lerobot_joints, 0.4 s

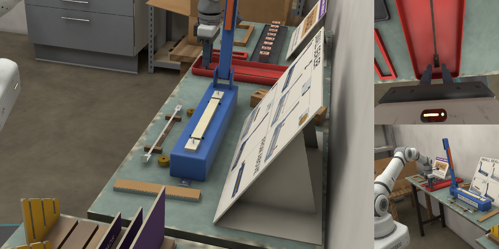R joints -21 58 59 0 63 41, 720 250 31, -1 0 -100, -35 -94 0, 24. Torso joints 443. Base. Camera 506 -1198 592, 10 88 -47, 100 -9 4
{"j1.pos": -20.7, "j2.pos": 58.2, "j3.pos": 59.1, "j4.pos": 0.0, "j5.pos": 62.9, "j6.pos": 41.3, "grip.pos": 22, "t1.pos": 442.9, "forward.pos": 0.0, "left.pos": 0.0, "turn_left.pos": 0.0}

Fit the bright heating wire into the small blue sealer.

{"j1.pos": -17.4, "j2.pos": 46.8, "j3.pos": 71.5, "j4.pos": 0.3, "j5.pos": 61.9, "j6.pos": 27.7, "grip.pos": 16, "t1.pos": 442.9, "forward.pos": 0.0, "left.pos": 0.0, "turn_left.pos": 0.0}
